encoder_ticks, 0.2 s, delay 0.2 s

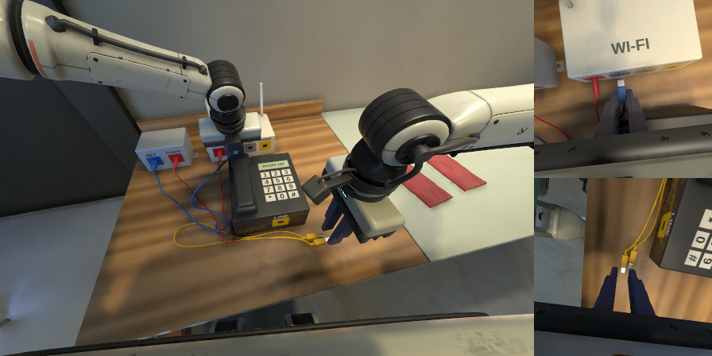R joints 105 46 -98 136 -81 84 -10, 298 -152 53, 0 0 -100, 99 16 0, 20. L joints 115 12 -122 91 95 -62 -96, 547 57 45, 34 5 -94, 14 -99 0, 14. Torso joints 259. Base. Head -4 50. Camera 147 -5 424, 64 -5 -77, -7 -100 0
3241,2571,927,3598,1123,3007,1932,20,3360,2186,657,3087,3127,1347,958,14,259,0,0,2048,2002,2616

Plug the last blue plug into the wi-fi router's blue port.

3241,2574,927,3599,1122,3007,1932,20,3357,2185,658,3080,3127,1346,953,0,259,0,0,2048,2002,2616
